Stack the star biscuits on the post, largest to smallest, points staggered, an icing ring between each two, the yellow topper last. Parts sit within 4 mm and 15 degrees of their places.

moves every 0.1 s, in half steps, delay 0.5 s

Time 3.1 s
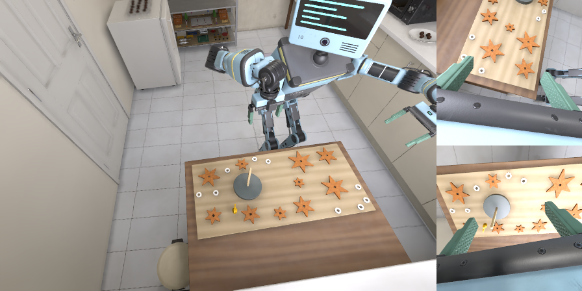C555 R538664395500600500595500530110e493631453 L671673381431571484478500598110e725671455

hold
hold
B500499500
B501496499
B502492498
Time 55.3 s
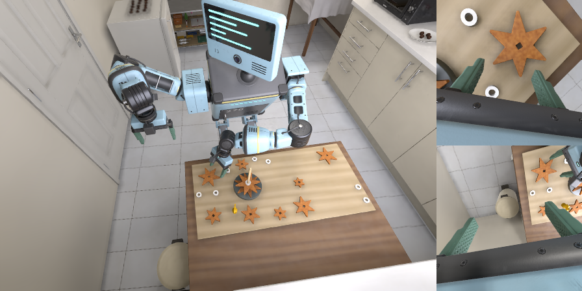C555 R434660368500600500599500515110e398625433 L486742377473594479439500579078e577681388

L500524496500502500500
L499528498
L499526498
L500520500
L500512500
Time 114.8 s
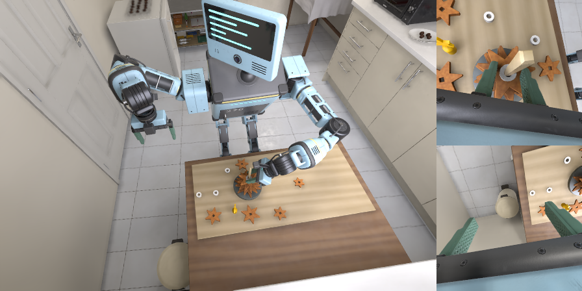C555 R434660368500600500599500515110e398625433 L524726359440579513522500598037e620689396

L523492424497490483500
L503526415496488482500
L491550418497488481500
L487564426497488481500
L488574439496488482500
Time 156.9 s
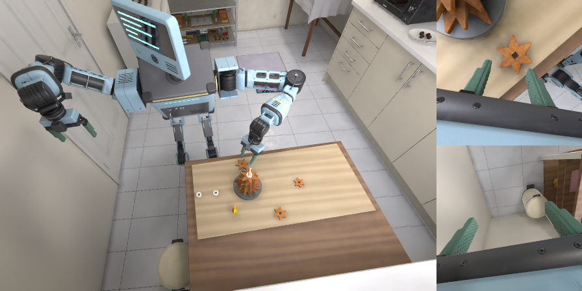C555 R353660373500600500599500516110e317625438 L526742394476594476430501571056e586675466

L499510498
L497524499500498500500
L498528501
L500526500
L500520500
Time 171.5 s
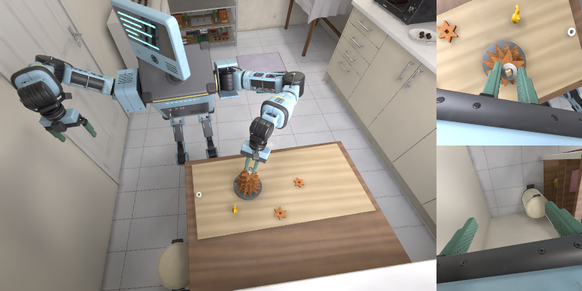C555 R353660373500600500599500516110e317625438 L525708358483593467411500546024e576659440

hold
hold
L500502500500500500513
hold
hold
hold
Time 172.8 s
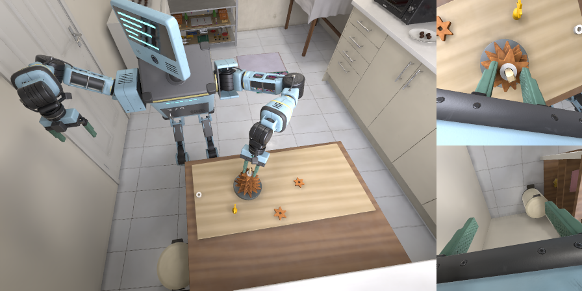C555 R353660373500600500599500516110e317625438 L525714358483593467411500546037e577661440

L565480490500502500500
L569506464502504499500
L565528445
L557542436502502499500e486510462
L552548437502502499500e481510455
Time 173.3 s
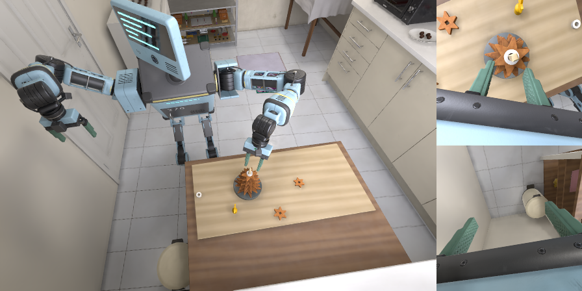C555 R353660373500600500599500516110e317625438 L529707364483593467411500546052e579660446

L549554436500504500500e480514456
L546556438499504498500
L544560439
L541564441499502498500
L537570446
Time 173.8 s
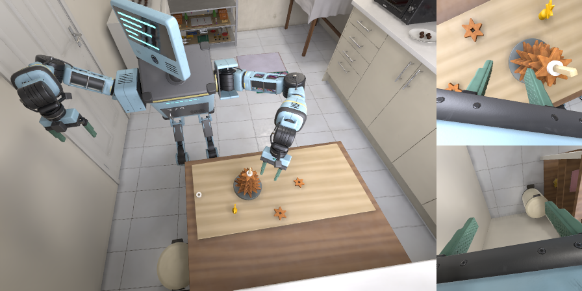C555 R353660373500600500599500516110e317625438 L547712351483593469412500548052e579663444

L534572453502502499500
L525564465
L517552478499502498500
L509532487
L504518495
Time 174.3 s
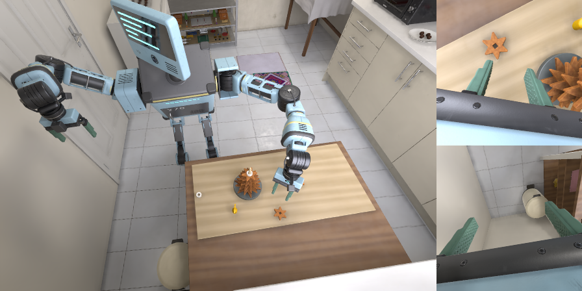C555 R353660373500600500599500516110e317625438 L559728335482594470414500551052e572669430

L501508497
hold
hold
hold
L501512502
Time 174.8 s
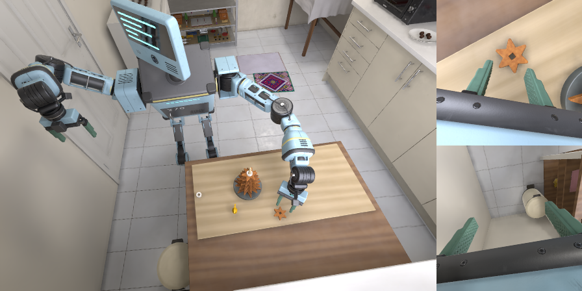C555 R353660373500600500599500516110e317625438 L565742328482594471415500552052e564679420

L502524503
L502528503
L501524502
L498520501
L500514500
hold
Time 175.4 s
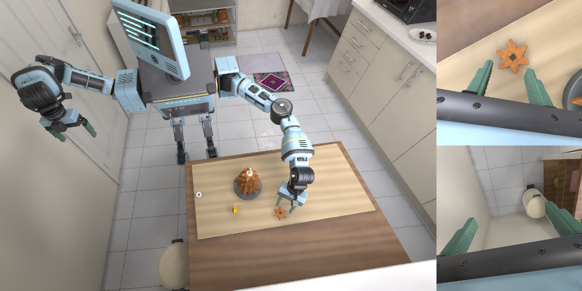C555 R353660373500600500599500516110e317625438 L565744328482594471415500552052e563680419

hold
L500500500500500500476
hold
hold
hold
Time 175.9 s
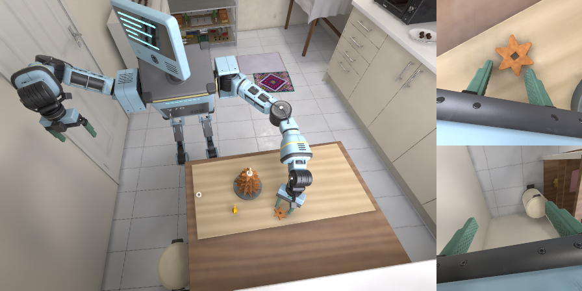C555 R353660373500600500599500516110e317625438 L565750329482594471415500552052e563683419

hold
hold
L498488501500500500494
L498474501500498500500
L498456504500490500500
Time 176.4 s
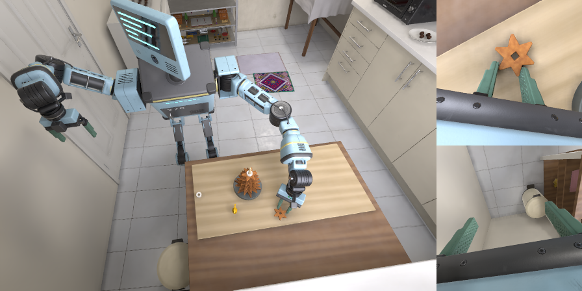C555 R353660373500600500599500516110e317625438 L565750329482594470415500552034e563683419

L493442507500480500500
L489428509500472500500
L482422513500466500500e519442523
L477424517500464500500
L475428520501464502500
L473434524503462501500
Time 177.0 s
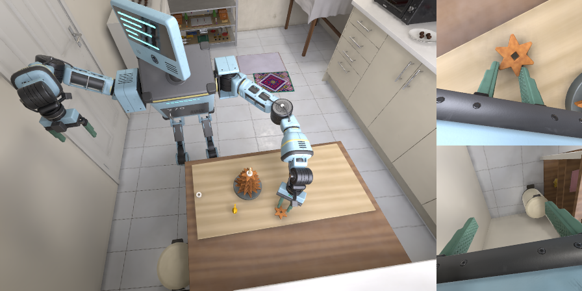C555 R353660373500600500599500516110e317625438 L565745329483594470413500549033e565680421

L469440526502462499500
L465444527500464500500
L463446531500464500500
L462450533500464500500
L460454534501462502500
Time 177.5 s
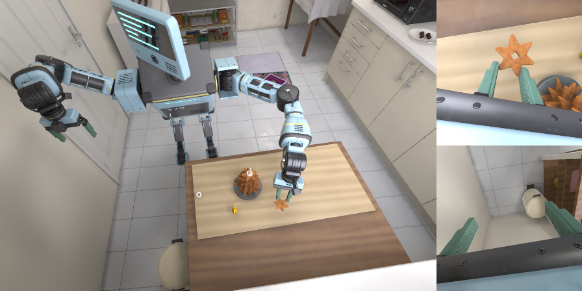C555 R353660373500600500599500516110e317625438 L559722334494594466401500516033e570663429

L457458537501462502500
L453460539502464499500
L448464542502464499500e486464500
L445468544500464500500e485472495
L442476546501464502500e487486491
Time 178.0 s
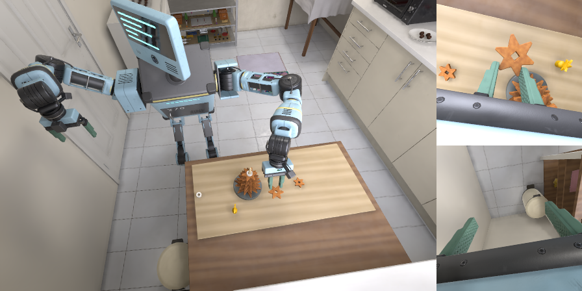C555 R353660373500600500599500516110e317625438 L550709341506594465401500485033e571656433

L443484548501464502500
L446494546502468499500
L455504538502474499500
L467510526501482502500
L481512514501490502500
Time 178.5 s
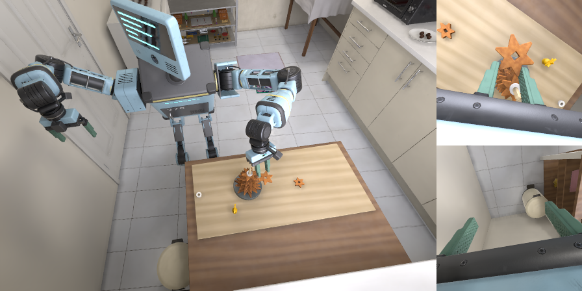C555 R353660373500600500599500516110e317625438 L536698353517594469413500451033e568647434

L493512507500496500500
L498510501
L500504500
hold
hold
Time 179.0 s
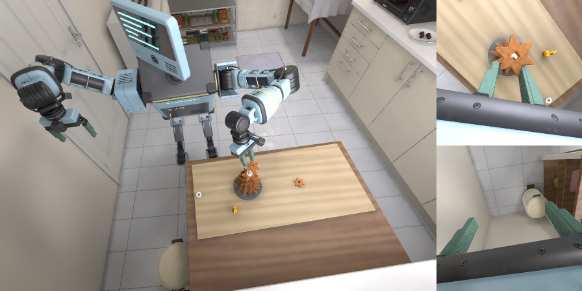C555 R353660373500600500599500516110e317625438 L523697364524594476429500429033e564644430

L499506498
L498510497
L498512497
L501510497
L500508500
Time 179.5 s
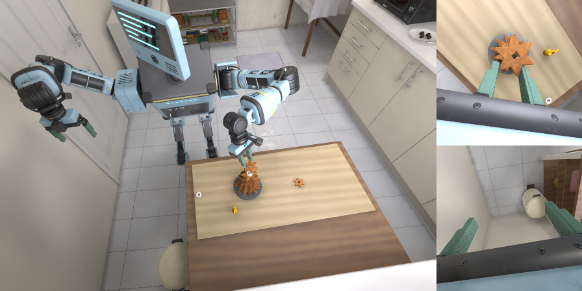C555 R353660373500600500599500516110e317625438 L522699364525594476430500429033e564644430

L501506502
L500508500
L500514500
L500526500
L500534500
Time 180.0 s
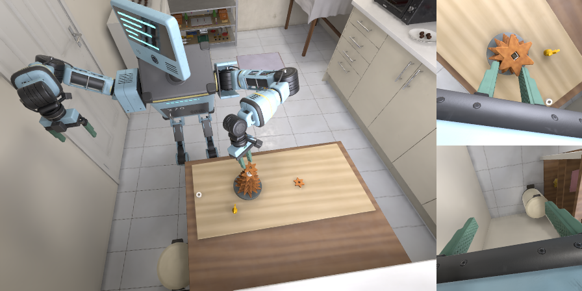C555 R353660373500600500599500516110e317625438 L522701364525594476430500429033e564645429

L500534500
L500530500
L500520500
L500508500
hold
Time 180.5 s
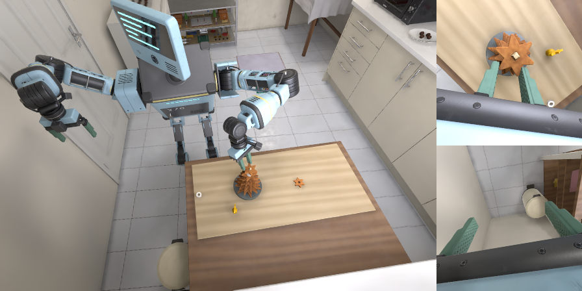C555 R353660373500600500599500516110e317625438 L522706364525594476430500429033e564647429

hold
L500500500500500500513
hold
hold
hold
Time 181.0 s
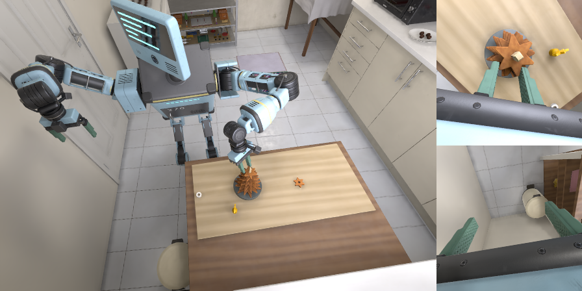C555 R353660373500600500599500516110e317625438 L522712364525594476430500429033e565650428

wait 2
L494492506
L487484513e494484501
L474474519500502500500
L458474519500508500500
L436502503500518500500
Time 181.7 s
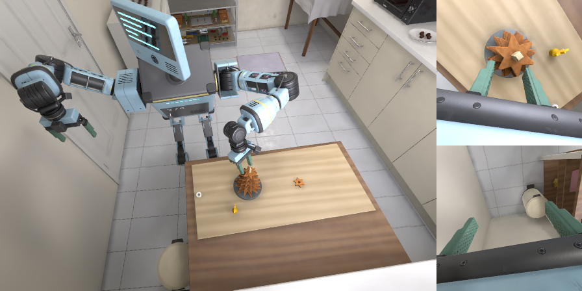C555 R353660373500600500599500516110e317625438 L522712364525594476430500429046e565650428

L417534481500526500500
L413554467500530500500e448512443
L417560465499534498496
L419560466497536499500
L419560466498536501500
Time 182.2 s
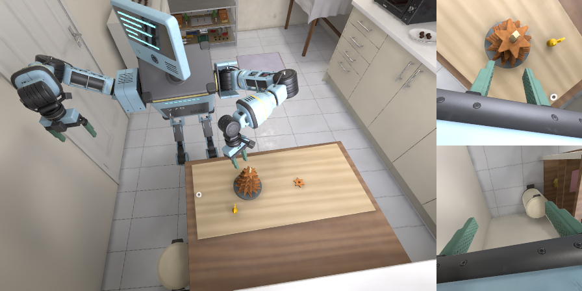C555 R353660373500600500599500516110e317625438 L514707367524594474427500432046e563646427

L421562465498536501500
L421564465497536499500e446538459
L422562466496534500500e443538462
L423560468497532502500e444536467
L436552474498526501500
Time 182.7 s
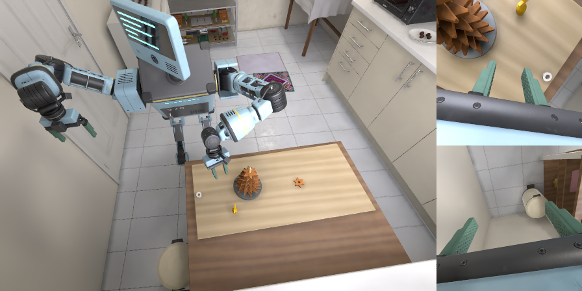C555 R353660373500600500599500516110e317625438 L491722359516593468410501457042e549651413

L452540480498518501500
L469526489498512501500
L484512493
L493504497500502500500
hold
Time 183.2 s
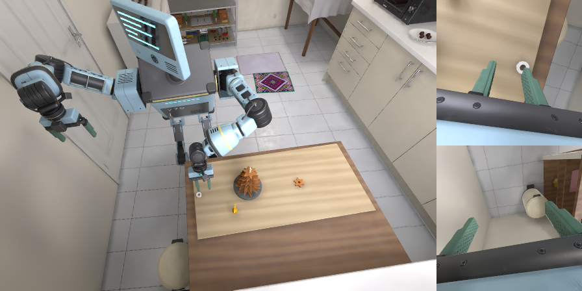C555 R353660373500600500599500516110e317625438 L470739350505593463401500487042e534661402

hold
hold
hold
L503500501
hold
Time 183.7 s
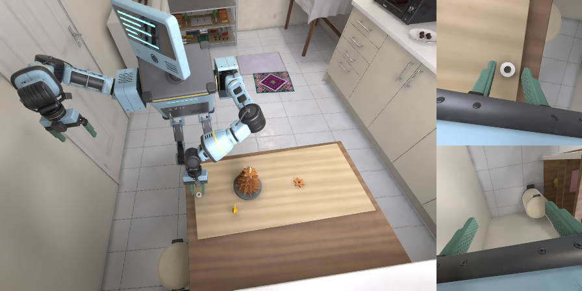C555 R353660373500600500599500516110e316625438 L463744347502593463400500495042e527666399

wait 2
L499512498
L499522498
L498526501
L500524500
L500518500
L500512500
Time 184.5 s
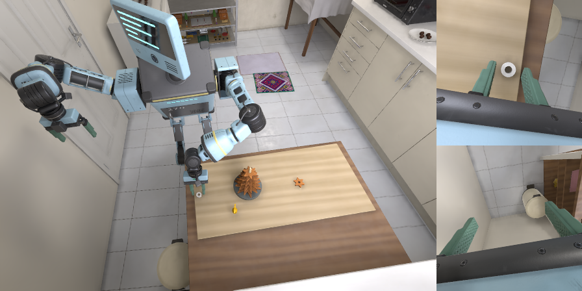C555 R353660373500600500599500516110e316625438 L464744347502593463400500495042e528666399

hold
hold
L500502500500500500481
hold
hold
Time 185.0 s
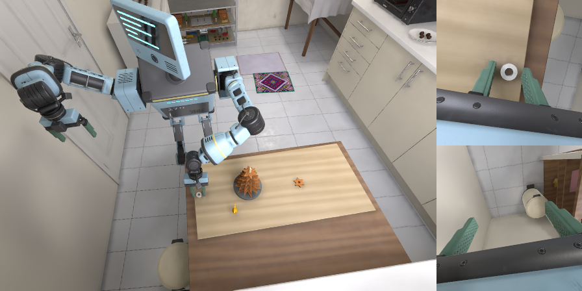C555 R353660373500600500599500516110e316625438 L464750347502593463400500495042e527670398

hold
hold
L500502500500500500497
L500502500500500500496
L500504500500500500509
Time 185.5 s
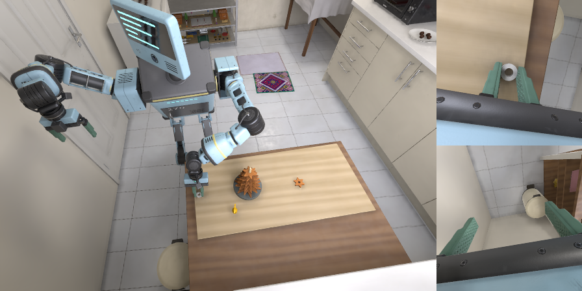C555 R353660373500600500599500516110e316625438 L464750347502593463400500495025e527670398

L500502500500500500490
hold
L500502500500500500509
hold
hold
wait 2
